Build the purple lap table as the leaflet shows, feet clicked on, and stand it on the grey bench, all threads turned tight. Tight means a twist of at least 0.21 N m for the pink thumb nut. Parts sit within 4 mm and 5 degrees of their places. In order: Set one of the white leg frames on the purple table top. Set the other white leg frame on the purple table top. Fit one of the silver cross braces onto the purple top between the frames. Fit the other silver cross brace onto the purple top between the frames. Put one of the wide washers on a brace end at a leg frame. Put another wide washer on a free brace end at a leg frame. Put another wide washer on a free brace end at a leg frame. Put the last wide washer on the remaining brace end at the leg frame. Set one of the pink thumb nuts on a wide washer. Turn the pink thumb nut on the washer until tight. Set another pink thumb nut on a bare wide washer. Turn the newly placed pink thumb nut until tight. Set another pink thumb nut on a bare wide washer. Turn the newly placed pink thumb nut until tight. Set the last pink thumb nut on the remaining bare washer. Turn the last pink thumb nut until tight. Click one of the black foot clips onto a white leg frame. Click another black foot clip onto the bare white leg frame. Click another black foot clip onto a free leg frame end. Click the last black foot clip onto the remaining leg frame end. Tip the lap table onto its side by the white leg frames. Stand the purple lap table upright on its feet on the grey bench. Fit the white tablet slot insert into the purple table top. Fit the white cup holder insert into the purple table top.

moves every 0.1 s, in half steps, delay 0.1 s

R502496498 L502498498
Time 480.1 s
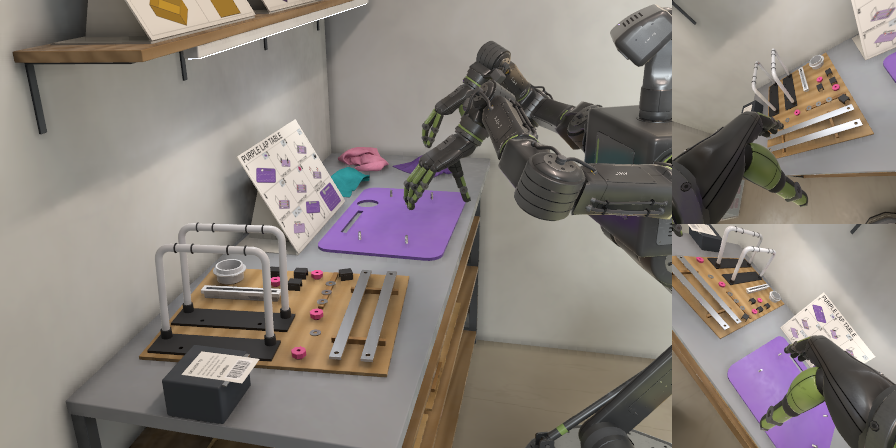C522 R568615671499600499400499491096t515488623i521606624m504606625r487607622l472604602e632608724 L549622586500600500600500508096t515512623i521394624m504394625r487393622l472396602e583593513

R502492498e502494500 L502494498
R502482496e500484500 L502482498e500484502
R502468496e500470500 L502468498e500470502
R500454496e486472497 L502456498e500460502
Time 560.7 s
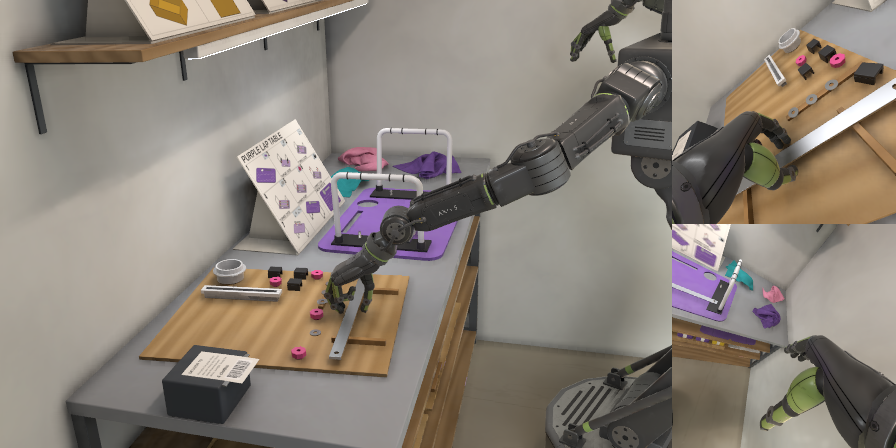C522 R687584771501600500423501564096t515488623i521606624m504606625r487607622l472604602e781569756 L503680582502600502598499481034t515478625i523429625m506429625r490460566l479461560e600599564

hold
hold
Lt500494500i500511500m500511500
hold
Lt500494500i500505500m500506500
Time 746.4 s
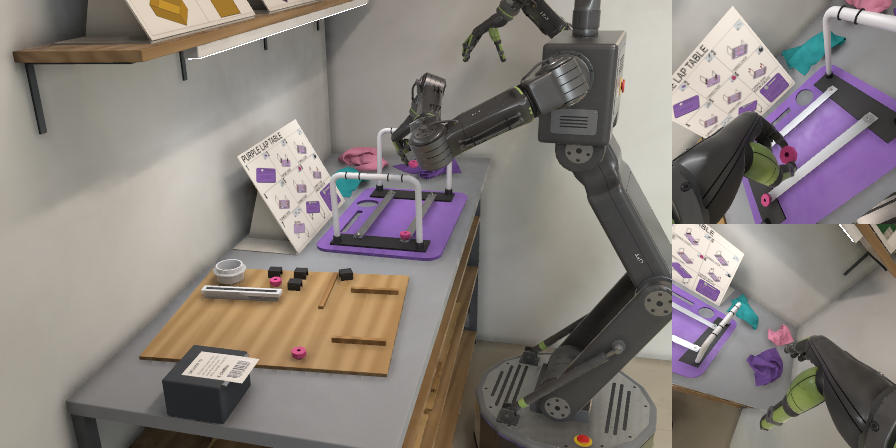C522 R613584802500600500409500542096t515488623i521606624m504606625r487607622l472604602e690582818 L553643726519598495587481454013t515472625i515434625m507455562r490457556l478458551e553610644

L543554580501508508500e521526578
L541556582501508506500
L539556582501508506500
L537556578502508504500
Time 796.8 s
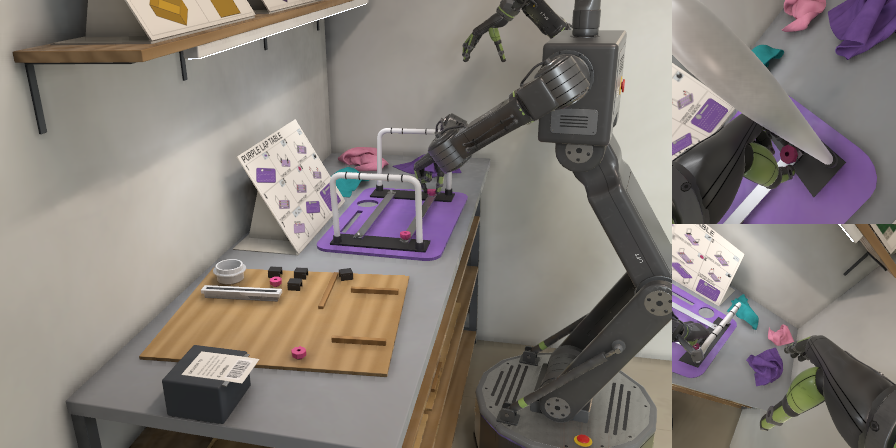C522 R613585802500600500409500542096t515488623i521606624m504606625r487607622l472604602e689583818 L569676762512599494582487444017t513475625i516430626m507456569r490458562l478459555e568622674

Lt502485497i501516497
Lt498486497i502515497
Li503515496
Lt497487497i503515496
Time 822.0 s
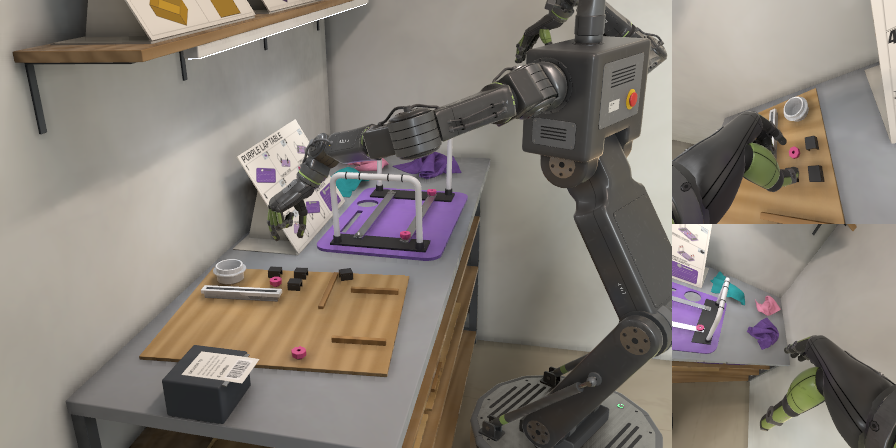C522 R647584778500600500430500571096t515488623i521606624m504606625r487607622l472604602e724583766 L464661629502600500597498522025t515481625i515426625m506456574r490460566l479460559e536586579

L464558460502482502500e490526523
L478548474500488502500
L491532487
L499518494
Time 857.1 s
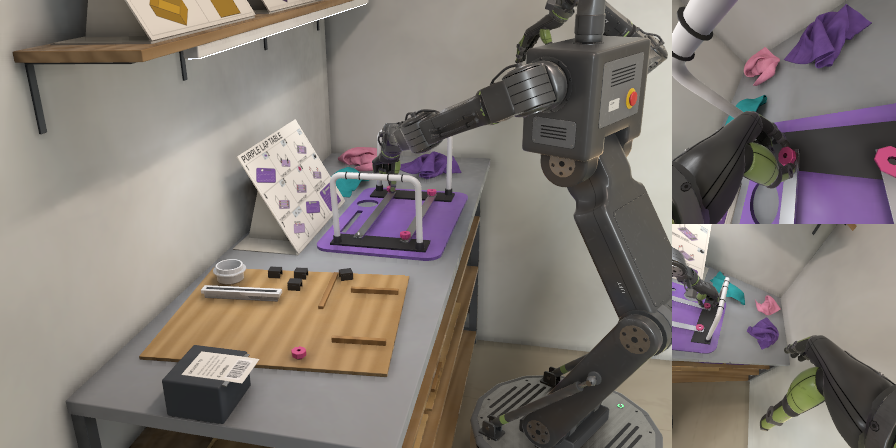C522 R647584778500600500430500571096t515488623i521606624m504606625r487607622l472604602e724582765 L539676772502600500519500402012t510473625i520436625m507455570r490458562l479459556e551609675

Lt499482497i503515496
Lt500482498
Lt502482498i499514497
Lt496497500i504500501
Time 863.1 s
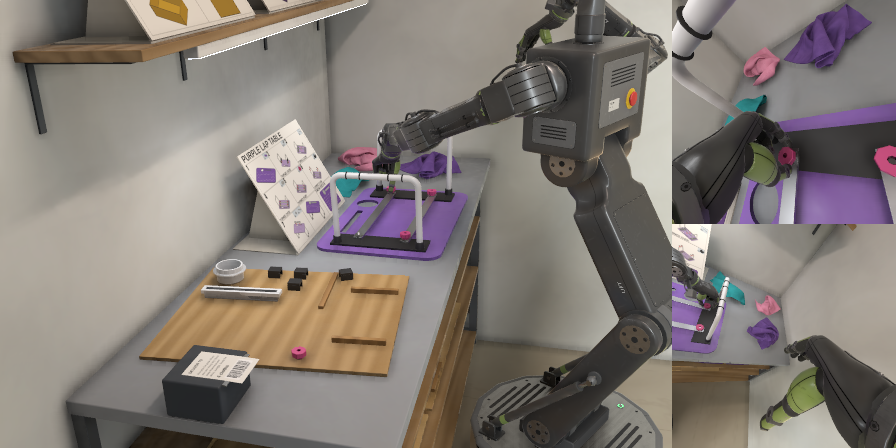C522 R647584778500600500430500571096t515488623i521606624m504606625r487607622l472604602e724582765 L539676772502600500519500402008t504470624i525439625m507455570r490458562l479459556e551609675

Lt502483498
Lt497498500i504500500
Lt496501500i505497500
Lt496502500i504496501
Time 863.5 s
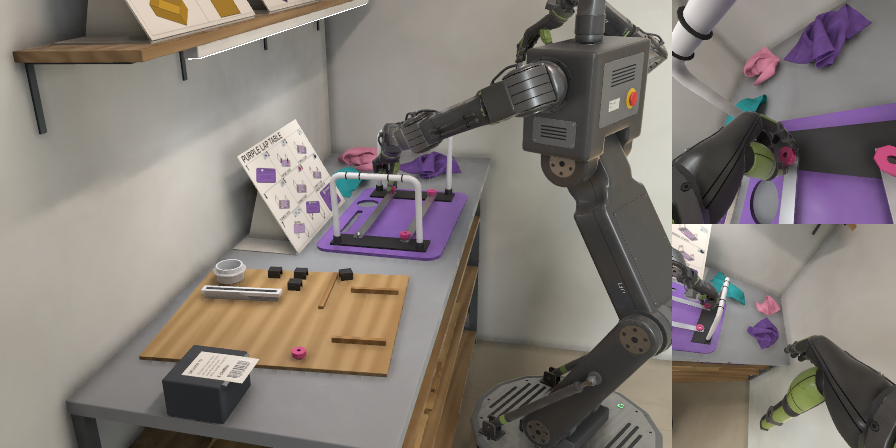C522 R647584778500600500430500571096t515488623i521606624m504606625r487607622l472604602e724582765 L539676772502600500519500402005t499469625i530441625m507455570r490458562l479459556e551609675

Lt501504500i500494500
Lt508507500i492492500
Lt515508500i486492500
Lt515507500i485494500
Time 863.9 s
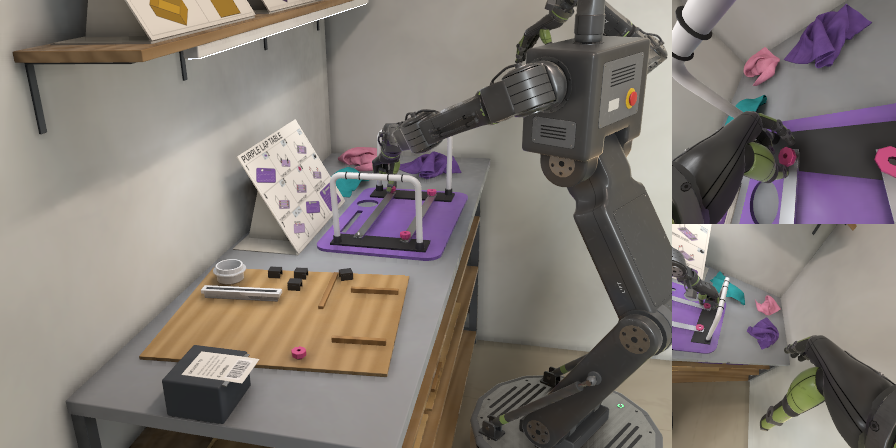C522 R647584778500600500430500571096t515488623i521606624m504606625r487607622l472604602e724582765 L539676772502600500519500402016t505475625i525432625m507455570r490458562l479459556e551609675

Lt511500499i491501499
Lt505491498i497509498
Lt502485497i500515497
Lt498486497i501514497
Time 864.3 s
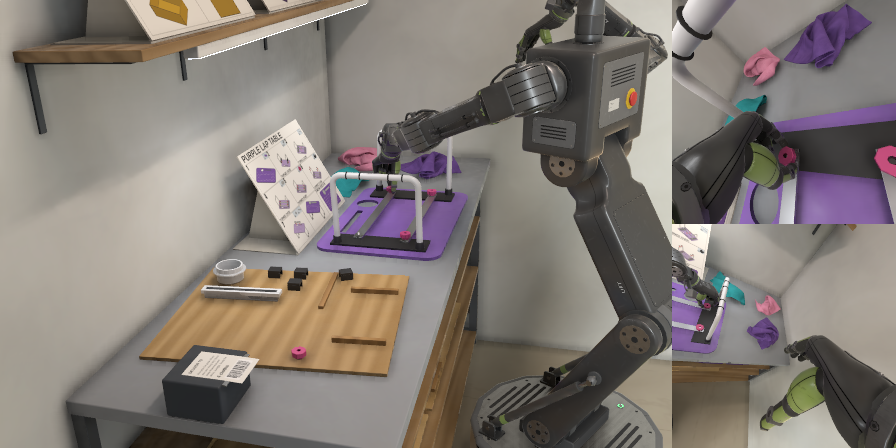C522 R647584778500600500430500571096t515488623i521606624m504606625r487607622l472604602e724582765 L539677772502600500519500402013t515473624i516435625m507455570r490458562l479459556e551609675

Li502513497
Lt497487497i503513497
Lt497486497i504513497
Lt497485497i505514496
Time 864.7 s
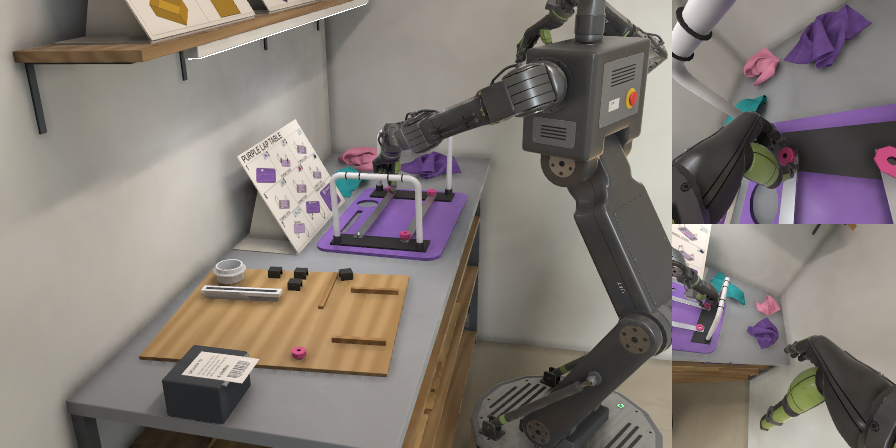C522 R647584778500600500430500571096t515488623i521606624m504606625r487607622l472604602e724582765 L539676772502600500519500402012t512473624i517436625m507455570r490458562l479459556e551609675

Lt497484497i505514496
Lt498483497i504514496
Lt499482498i502515496
Lt501482498
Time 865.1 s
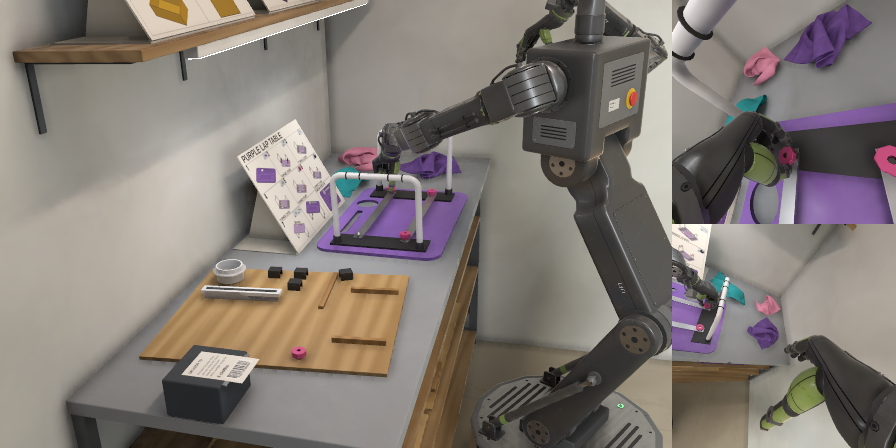C522 R647584778500600500430500571096t515488623i521606624m504606625r487607622l472604602e724582765 L539676772502600500519500402008t504470624i526440625m507455570r490458562l479459556e551609674

Lt496496500i503501500
Lt496499500i504498501
Lt495501500i505496501
Lt499502500i502495500
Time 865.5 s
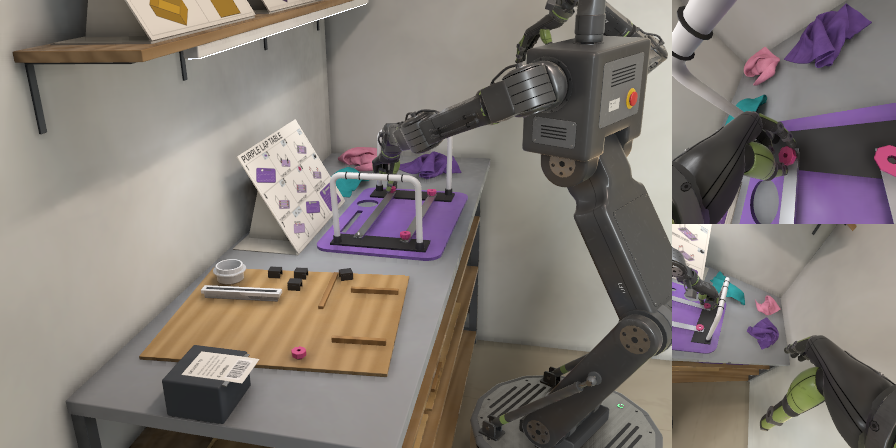C522 R647585778500600500430500571096t515488623i521606624m504606625r487607622l472604602e724582765 L539676772502600500519500402007t498469625i532439626m507455570r490458562l479459556e551609675

Lt505506500i495493500
Lt513508500i488492500
Lt516507500i485493500
Lt513502499i489498499
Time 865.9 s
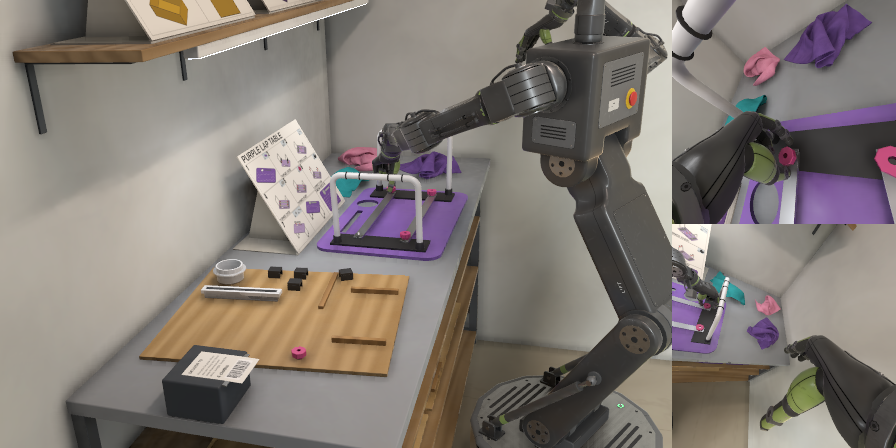C522 R647584778500600500430500571096t515488623i521606624m504606625r487607622l472604602e725582765 L539676772502600500519500402018t509476625i521430626m507455570r490458562l479459556e551609675

Lt507495499i494506499
Lt503487498i499513498
Lt501485497i501515497
Lt498486497i502513497
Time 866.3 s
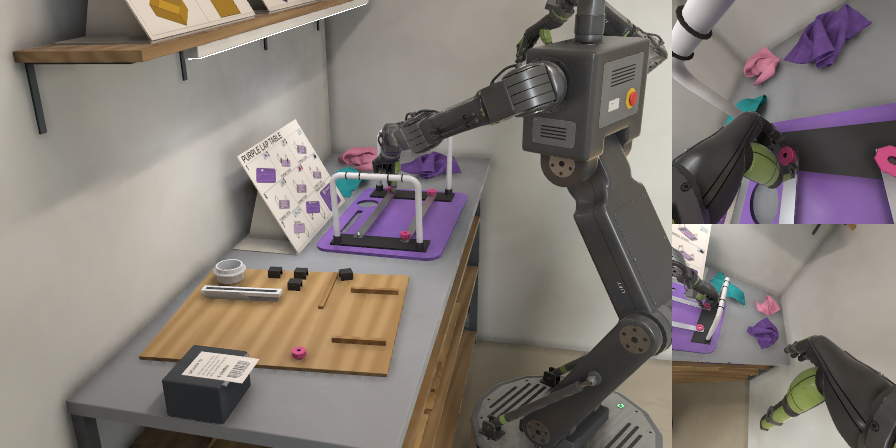C522 R647584778500600500430500571096t515488623i521606624m504606625r487607622l472604602e724582765 L539676772502600500519500402013t515473624i516435625m507455570r490458562l479459556e551609675

Lt498487497
Lt497486497i504513497
Lt496485497i504514496
Lt496484497i505514496
Lt497483497i504514496
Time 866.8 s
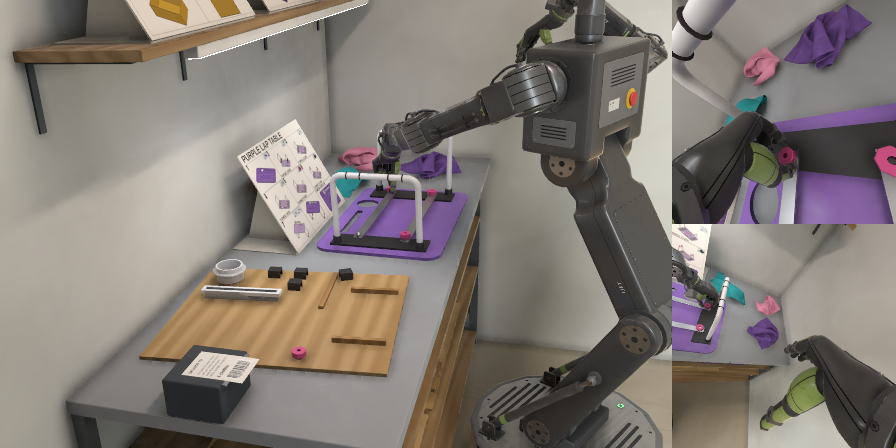C522 R647584778500600500430500571096t515488623i521606624m504606625r487607622l472604602e724582765 L539676772502600500519500402012t510473625i520436626m507455570r490458562l479459556e551609675

Lt499482497i503515496
Lt500482497i500514496
Lt502482498i498513496
Lt496498500i503499500
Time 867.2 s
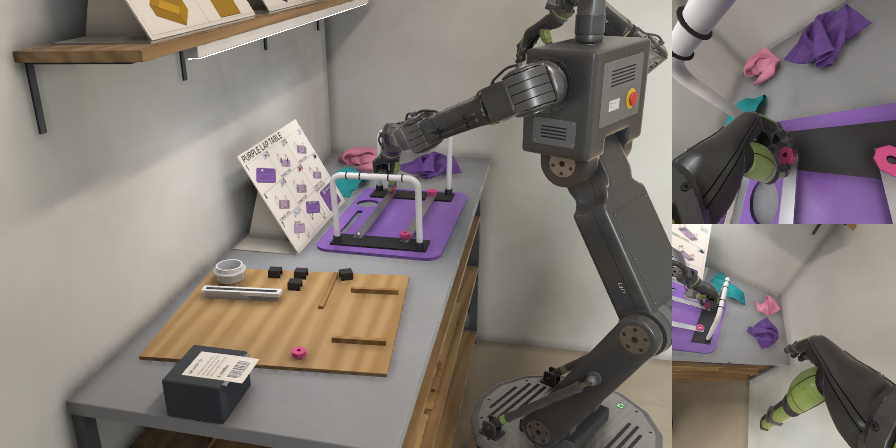C522 R647584778500600500430500571096t515488623i521606624m504606625r487607622l472604602e724582765 L539676772502600500519500402006t502469624i527442625m507455570r490458562l479459556e551609675

Lt496500500i506496501
Lt497502500i505495501
Lt502504499i499493500
Lt510507500i491492500
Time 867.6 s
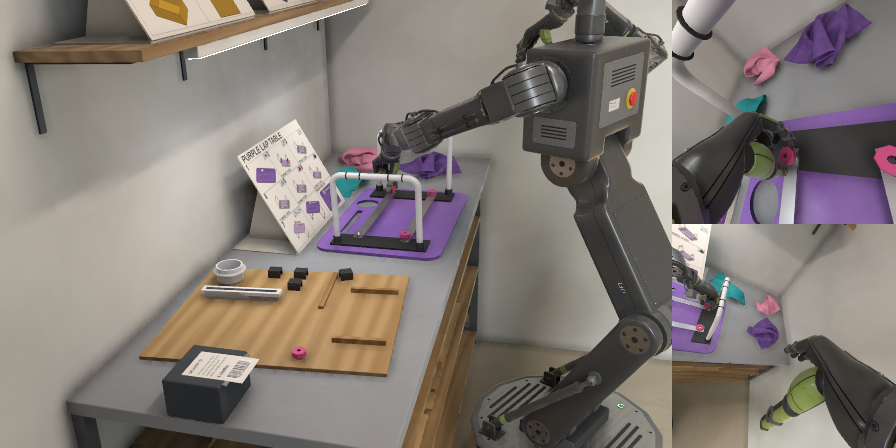C522 R647585778500600500430500571096t515488623i521606624m504606625r487607622l472604602e724582765 L539677772502600500519500402008t497470625i533438626m507455570r490458562l479459556e551609675

Lt515508500i485492500
Lt514505500i486496500
L500498496t509498499i492503499
Lt505490498i498511498
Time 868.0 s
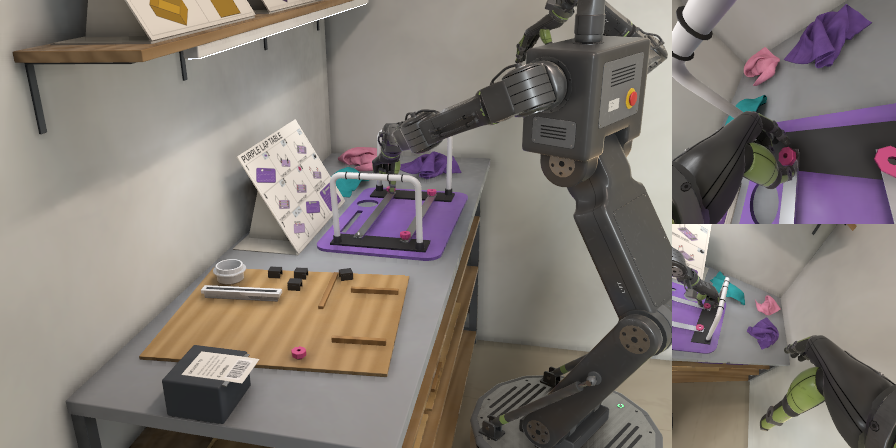C522 R647584778500600500430500571096t515488623i521606624m504606625r487607622l472604602e725582765 L539676772502600500519500402019t513477625i517430626m507455570r490458562l479459556e551609675

Lt502485497i501515497
Lt498486497i501514497
Li502513497
Lt497486497i503513496
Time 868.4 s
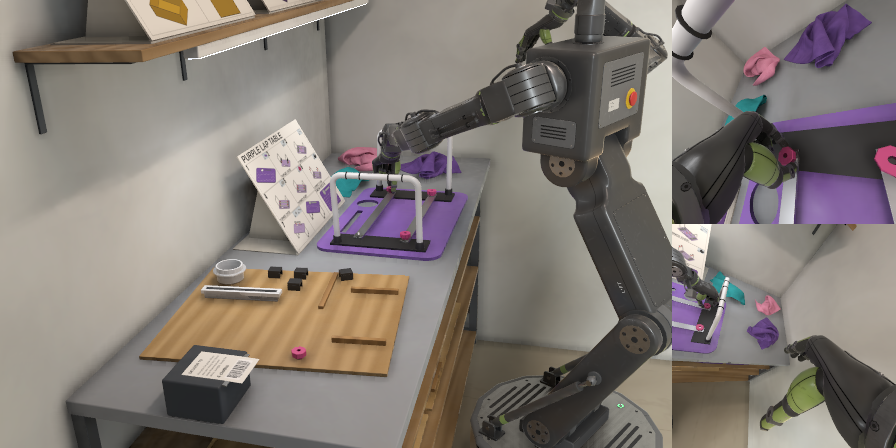C522 R647584778500600500430500571096t515488623i521606624m504606625r487607622l472604602e724582765 L539677772502600500519500402013t514473624i515435625m507455570r490458562l479459556e551609675

Lt497485497i505514496
Lt497484497i505514496
Lt497483497i504514496
Lt498482497i502515496
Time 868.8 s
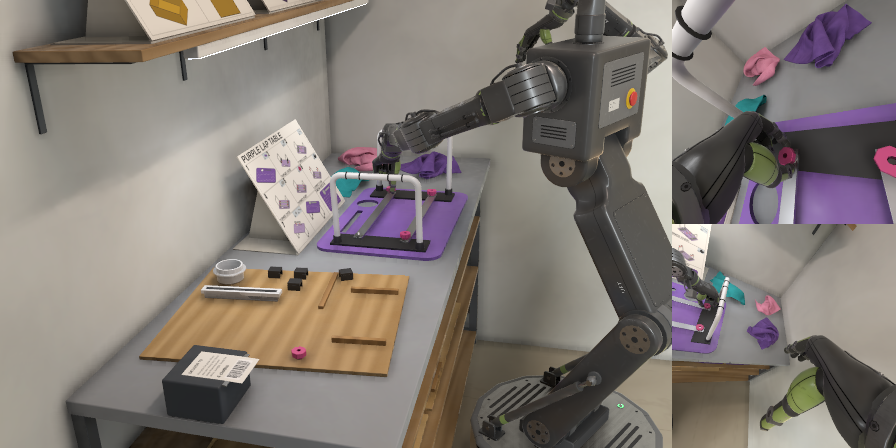C522 R647584778500600500430500571096t515488623i521606624m504606625r487607622l472604602e724582765 L539677772502600500519500402011t509472624i522437625m507455570r490458562l479459556e551609675

Li501515496
Lt501482498
Lt496497500i504501500
Lt495500500i504498500
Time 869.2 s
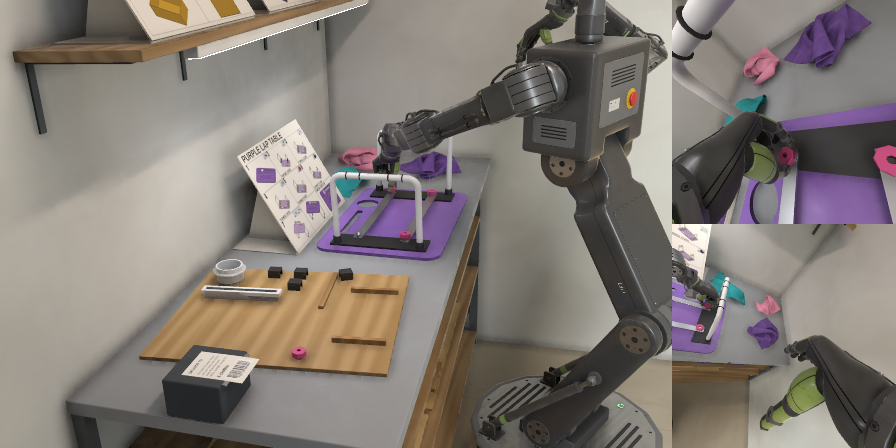C522 R647584778500600500430500571096t515488623i521606624m504606625r487607622l472604602e724582765 L539676772502600500519500402005t502468625i528441625m507455570r490458562l479459556e551609675

Lt495501499i504496500
Lt499503500i500495500
Lt507507500i494492500
Lt514508500i487492500
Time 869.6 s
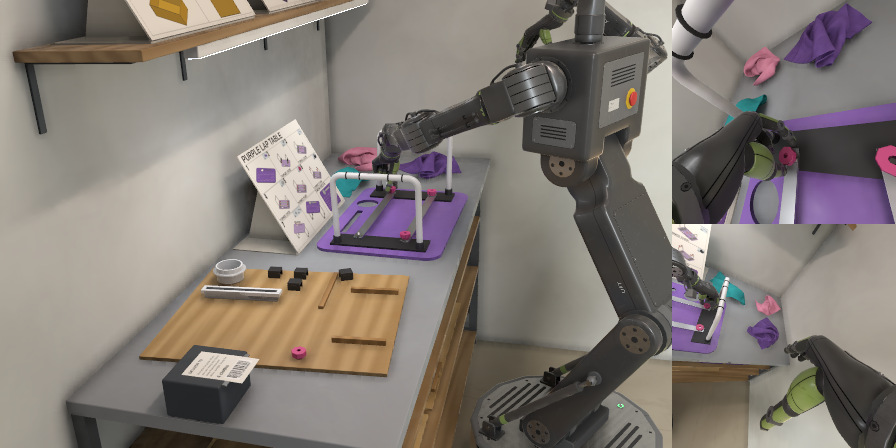C522 R647585778500600500430500571096t515488623i521606624m504606625r487607622l472604602e724582765 L539677772502600500519500402009t498470624i531437625m507455570r490458562l479459556e551609675

Lt516507500i485494500
Lt511501499i490500500
Lt506493499i496508499
Lt502486498i500514498
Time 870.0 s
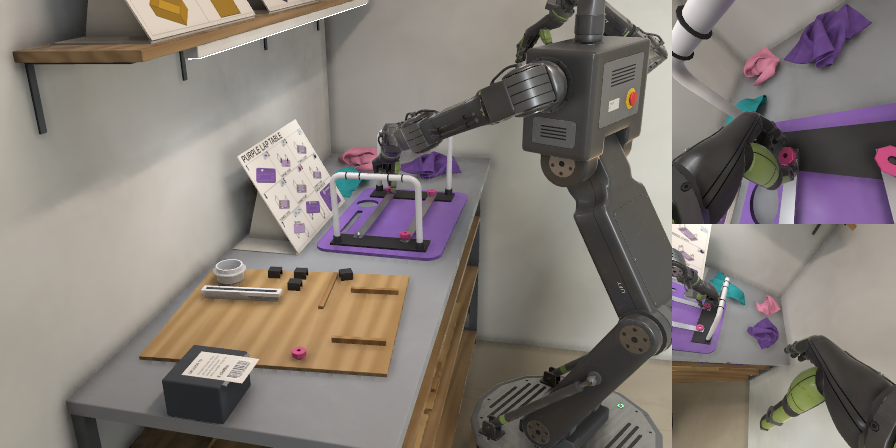C522 R647584778500600500430500571096t515488623i521606624m504606625r487607622l472604602e724582765 L539677772502600500519500402018t514476624i516431625m507455570r490458562l479459556e551609675

Lt501485497i501515497
Lt498487497i502514497
Lt497487497i503514496
Lt496486497i504514496
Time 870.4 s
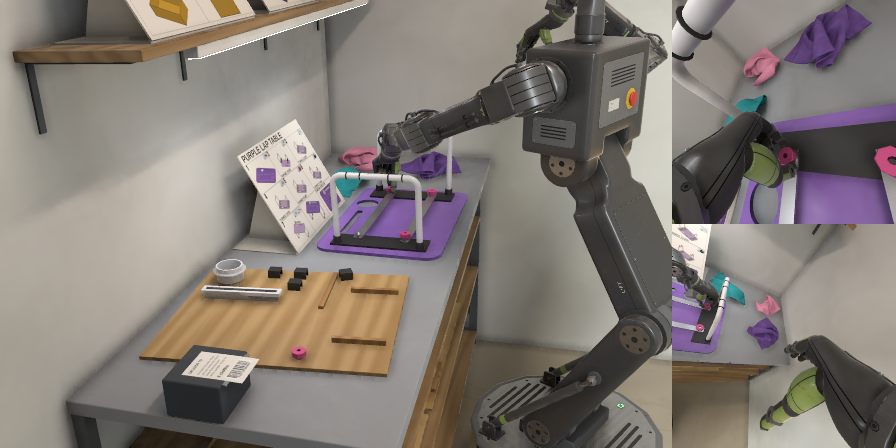C522 R647584778500600500430500571096t515488623i521606624m504606625r487607622l472604602e724582765 L539676772502600500519500402013t514473624i516434626m507455570r490458562l479459556e551609675

Lt496485497i504514496
Lt497484497i505515496
Lt498483497i504515496
Lt499482498i502515496
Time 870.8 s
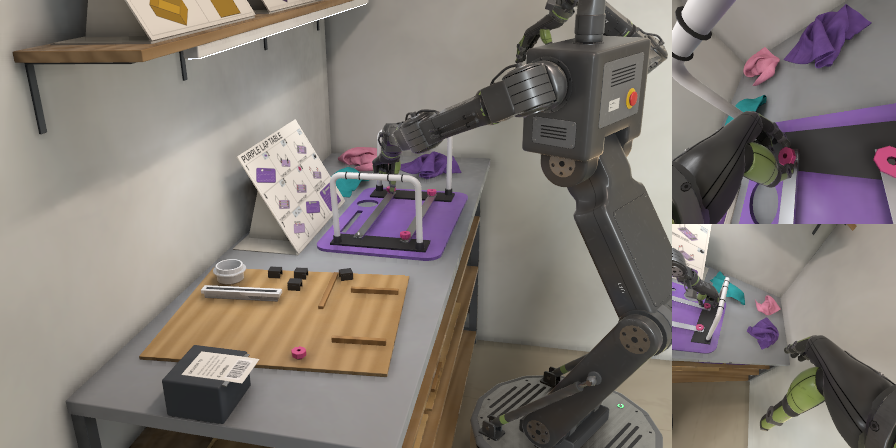C522 R647584778500600500430500571096t515488623i521606624m504606625r487607622l472604602e724582765 L539677772502600500519500402010t507471624i523437626m507455570r490458562l479459556e551609675

L500498498i500515496
Lt503483498
Lt496499500i504499500
Lt495502500i505496500
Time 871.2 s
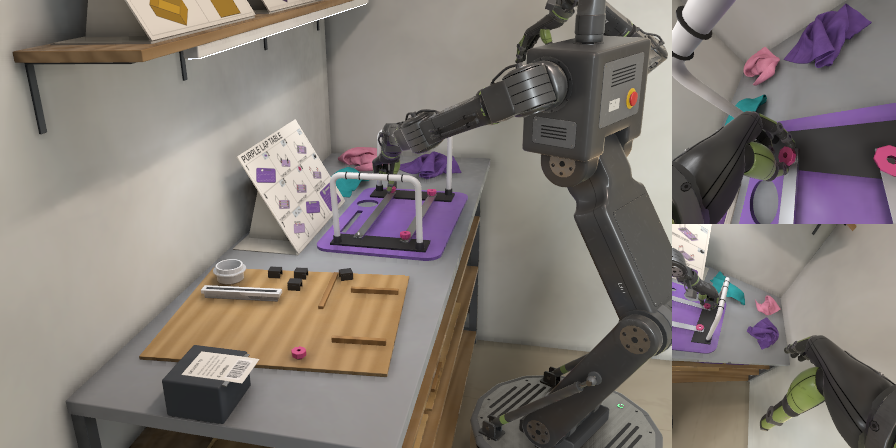C522 R647584778500600500430500571096t515488623i521606624m504606625r487607622l472604602e724582765 L539676772502600500519500402003t500467625i529442625m507455570r490458562l479459556e551609675

Lt497503500i503495500
Lt504506499i497493500
Lt511508500i489492500
Lt516508499i485493500
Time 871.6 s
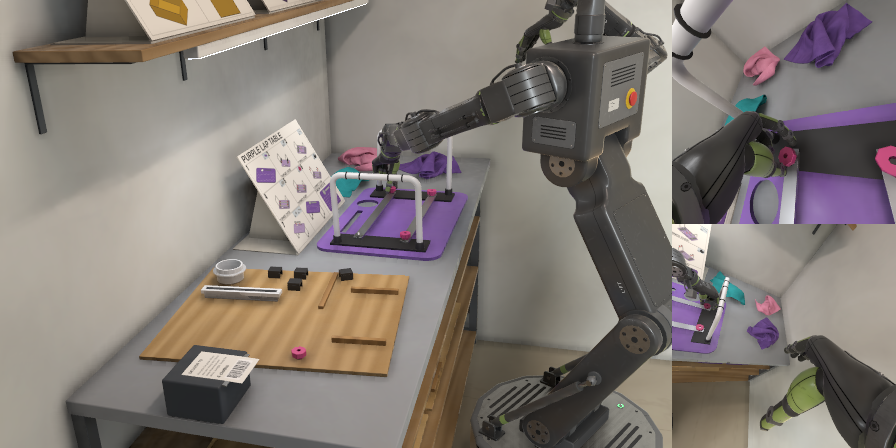C522 R647585778500600500430500571096t515488623i521606624m504606625r487607622l472604602e724582765 L539677773502600500519500402011t500471625i530435625m507455570r490458562l479459556e551609675

Lt514504500i488497500
Lt508496499i493504499
Lt503488498i498512498
Lt502484497i501515497
